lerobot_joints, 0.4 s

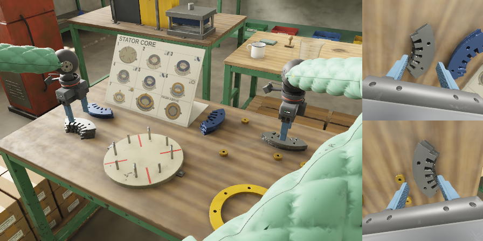R joints 110 34 -130 77 -67 67 -54, 938 -295 72, 0 0 -100, 100 -5 0, 66. L joints 112 62 -123 106 96 -74 128, 744 427 72, 0 0 -100, 100 -3 0, 66. Torso joints 631. Base. Camera 50 -356 677, 74 38 -56, 43 -90 -3
{"right_j1.pos": 109.8, "right_j2.pos": 34.0, "right_j3.pos": -129.5, "right_j4.pos": 77.2, "right_j5.pos": -66.5, "right_j6.pos": 67.1, "right_j7.pos": -54.5, "right_grip.pos": 60, "left_j1.pos": 111.8, "left_j2.pos": 62.1, "left_j3.pos": -122.7, "left_j4.pos": 105.6, "left_j5.pos": 95.9, "left_j6.pos": -74.4, "left_j7.pos": 128.4, "left_grip.pos": 60, "t1.pos": 630.9, "forward.pos": 0.0, "left.pos": 0.0, "turn_left.pos": 0.0}

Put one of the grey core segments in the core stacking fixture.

{"right_j1.pos": 109.8, "right_j2.pos": 33.9, "right_j3.pos": -129.5, "right_j4.pos": 77.2, "right_j5.pos": -66.5, "right_j6.pos": 67.1, "right_j7.pos": -54.5, "right_grip.pos": 60, "left_j1.pos": 109.5, "left_j2.pos": 61.5, "left_j3.pos": -122.7, "left_j4.pos": 104.8, "left_j5.pos": 94.7, "left_j6.pos": -72.6, "left_j7.pos": 128.5, "left_grip.pos": 60, "t1.pos": 630.9, "forward.pos": 0.1, "left.pos": 0.1, "turn_left.pos": 0.0}
